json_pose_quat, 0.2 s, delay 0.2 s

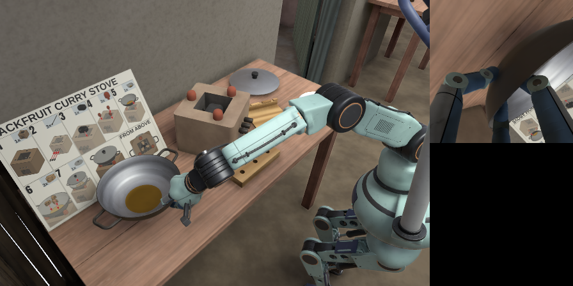R 516 528 138, 57 4 -82, 82 4 57, 0, tips 0 -11 146, 4 3 146, -5 2 145. Base. Camera 117 963 899, 37 -64 -68, -87 -50 0
{"arm": {"position": [0.516, 0.528, 0.138], "rotation": [0.201, 0.657, 0.692, 0.220], "gripper": 0.000, "thumb": [0.000, -0.011, 0.146], "index": [0.004, 0.003, 0.146], "middle": [-0.005, 0.002, 0.145]}, "base": [0.000, 0.000, 0.000]}

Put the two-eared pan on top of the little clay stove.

{"arm": {"position": [0.516, 0.448, 0.195], "rotation": [0.203, 0.648, 0.698, 0.228], "gripper": 0.038, "thumb": [0.000, 0.018, 0.126], "index": [-0.029, -0.016, 0.112], "middle": [0.027, -0.015, 0.115]}}
